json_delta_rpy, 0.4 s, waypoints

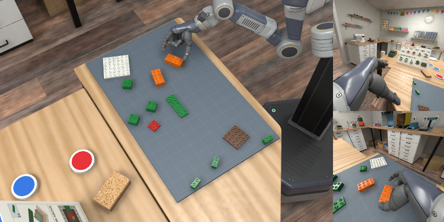R 362 -486 57, 61 10 -79, 16 -99 0, 49, tips 15 3 124, 15 91 125, 6 43 74, -10 40 66, -21 39 60. L 427 105 286, 51 -57 -64, -85 -42 -30, 96, tips 15 12 123, 21 -106 124, 4 -106 125, -13 -107 122, -28 -104 102. Base. Camera 1055 90 1125, -39 -35 -85, -63 78 -4

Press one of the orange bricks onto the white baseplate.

{"right": {"position": {"x": -0.2, "y": 0.9, "z": -1.3}, "thumb": {"thumb_x": -0.1, "thumb_y": -0.1, "thumb_z": 0.0}, "index": {"index_x": 0.0, "index_y": 0.2, "index_z": 0.0}, "middle": {"middle_x": 0.3, "middle_y": 0.1, "middle_z": 0.3}, "ring": {"ring_x": -0.1, "ring_y": 0.3, "ring_z": 0.4}, "little": {"little_x": 0.6, "little_y": 0.1, "little_z": 0.0}}, "left": {"position": {"x": -0.1, "y": 0.0, "z": 0.0}}, "base": {"forward": -0.1, "left": 0.1, "turn_left": 0.0}}
